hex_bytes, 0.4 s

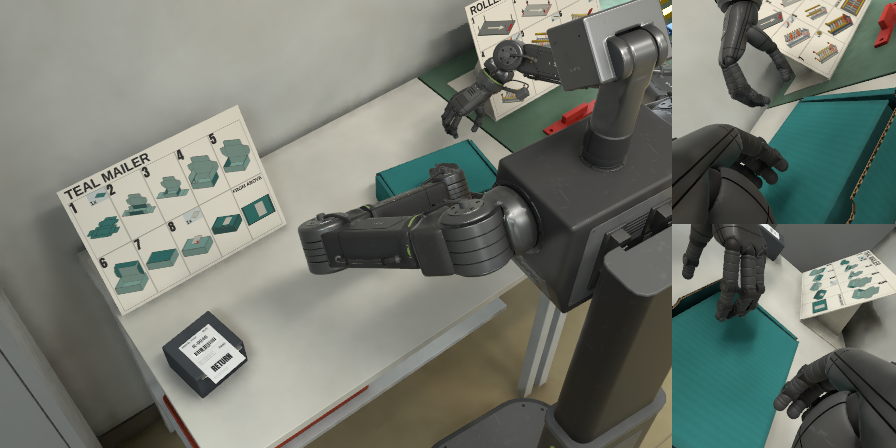R 233 1257 1336, -5 100 -3, -93 -6 -36, 37, tips 13 15 104, 18 63 105, 3 66 105, -10 69 102, -23 72 92. L 185 1285 1171, 1 98 21, -3 21 -98, 69, tips 12 2 104, 18 -80 106, 4 -77 106, -11 -81 102, -24 -81 89. Base. Camera 1391, -4 76 65, 100 5 0

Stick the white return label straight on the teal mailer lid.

8038057FE800800800AB780082D8007FF7C28008017B08008007B28008047AC7FD7F88087CF8267FA8012208008008008008008008017FC7F4800800800800800800800800800
